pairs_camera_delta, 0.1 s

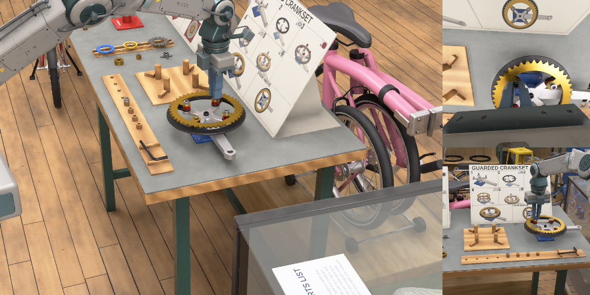R -15 -139 1860, -1 84 54, 48 48 -73, 11. Base. Camera 985, 1 -84 -54

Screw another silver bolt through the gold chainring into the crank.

position x=+0 y=+0 z=+0 rotation rx=-0.4 ry=+23.6 rz=+15.2 grip=-11 | base forward=+0 left=+0 turn_left=+0.0
